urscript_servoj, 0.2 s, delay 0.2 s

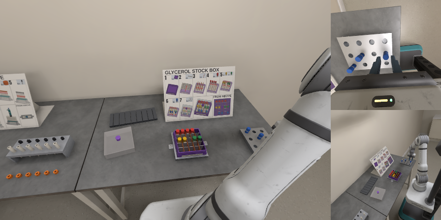R joints 59 20 114 0 46 31, 297 -397 878, 0 1 -100, -100 1 0, 29. Torso joints 402. Base. Camera 6 140 1439, 73 -9 -68, -12 -99 0
servoj([1.0334, 0.3537, 1.9955, -0.0001, 0.8011, 0.5497])
rq_move(188)
set_torso([0.402])
set_base([0.000, 0.000, 0.0000])

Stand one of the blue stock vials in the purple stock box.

servoj([1.0320, 0.3859, 2.0132, -0.0002, 0.7517, 0.5512])
rq_move(223)
